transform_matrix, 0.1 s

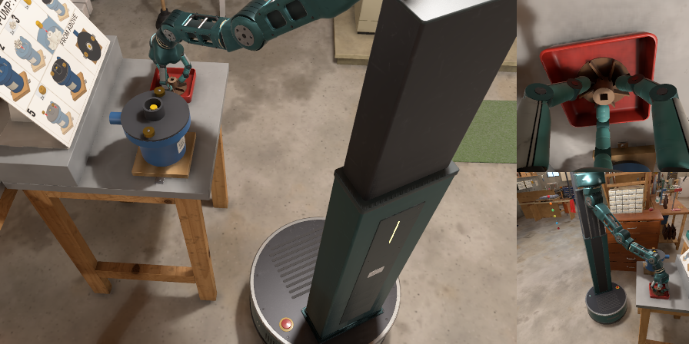R 563 282 36, 0 0 -100, -92 -39 0, 38, tips 0 -27 153, 24 14 153, -23 14 153. Base. Camera -533 507 1050, 54 -25 -81, -42 -91 0
matrix: 0.385 -0.923 0.000 0.563 -0.923 -0.385 -0.002 0.282 0.002 0.001 -1.000 0.036; gripper: 0.038; thumb: 0.000 -0.027 0.153; index: 0.024 0.014 0.153; middle: -0.023 0.014 0.153
base: 0.000 0.000 0.000

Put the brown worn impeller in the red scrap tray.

matrix: 0.385 -0.923 0.000 0.563 -0.923 -0.385 -0.002 0.282 0.002 0.001 -1.000 0.040; gripper: 0.042; thumb: 0.000 -0.029 0.152; index: 0.026 0.015 0.153; middle: -0.026 0.015 0.153
